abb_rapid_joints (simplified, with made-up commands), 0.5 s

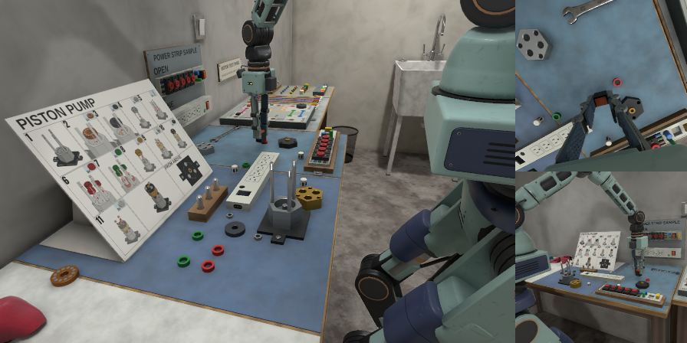R joints 26 54 -2 85 3 41 -21, 532 -262 62, 0 0 -100, -15 -99 0, 28. Torso joints 362. Base. Camera 158 589 368, 37 -82 -44, -92 -40 -3
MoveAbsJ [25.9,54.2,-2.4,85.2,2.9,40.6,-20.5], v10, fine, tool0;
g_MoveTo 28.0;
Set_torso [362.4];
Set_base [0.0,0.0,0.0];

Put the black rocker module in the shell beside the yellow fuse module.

MoveAbsJ [27.2,46.4,-7.6,90.0,8.0,44.3,-13.4], v200, fine, tool0;
g_MoveTo 20.4;
